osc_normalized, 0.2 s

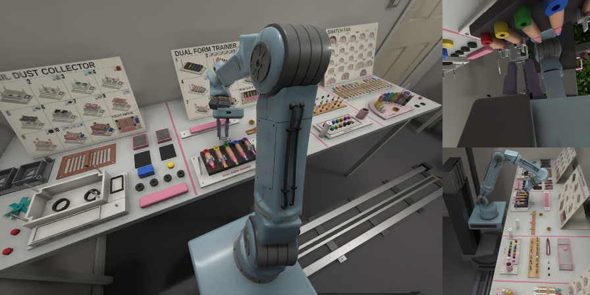R 397 -4 108, -64 27 -72, -39 -92 0, 14. Base. Camera 13 154 502, 61 -25 -75, -38 -92 0

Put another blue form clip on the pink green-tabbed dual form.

[-0.216, -0.041, -0.014, 0.085, 0.289, 0.327, 0.75, 0.000, 0.000, 0.000]
